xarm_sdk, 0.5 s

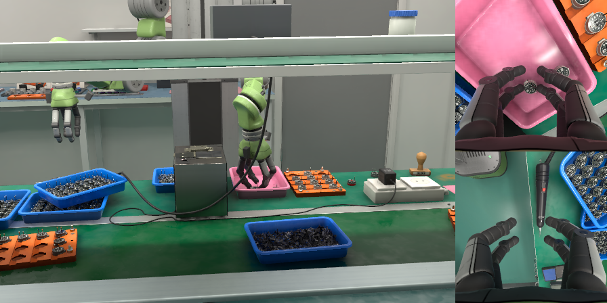R 433 -444 157, 0 2 -100, 100 -7 0, 47, tips 18 -31 146, 18 31 146, -18 31 146, -18 -31 146. L 578 130 25, -13 11 -98, 64 77 0, 18, tips 18 17 147, 18 -17 146, -18 -20 147, -18 18 147. Base. Camera 1971 -67 525, -96 7 -27, 8 100 -1
right.set_servo_cartesian([433.4, -444.0, 156.7, -179.8, -0.9, 85.9])
right.set_gripper_position(314)
right.move_thumb(18.3, -31.1, 146.4)
right.move_index(18.4, 31.4, 146.3)
right.move_middle(-18.4, 31.0, 146.2)
right.move_ring(-18.4, -30.8, 146.3)
left.set_servo_cartesian([578.1, 129.6, 25.3, 179.9, -10.1, 140.3])
left.set_gripper_position(119)
left.move_thumb(18.4, 16.6, 146.7)
left.move_index(18.4, -17.0, 146.4)
left.move_middle(-18.4, -19.8, 146.6)
left.move_ring(-18.4, 18.1, 147.3)
base.move(0.0, 0.0, 0.0)

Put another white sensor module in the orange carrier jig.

right.set_servo_cartesian([433.4, -443.9, 156.6, -179.8, -0.9, 85.9])
right.set_gripper_position(316)
right.move_thumb(18.3, -31.7, 146.5)
right.move_index(18.4, 31.9, 146.2)
right.move_middle(-18.4, 31.2, 146.1)
right.move_ring(-18.4, -31.5, 146.5)
left.set_servo_cartesian([577.4, 129.7, 25.3, 179.9, -10.1, 140.3])
left.set_gripper_position(31)
left.move_thumb(18.4, 11.4, 144.7)
left.move_index(18.4, -10.5, 144.4)
left.move_middle(-18.4, -10.7, 144.3)
left.move_ring(-18.4, 8.8, 144.2)
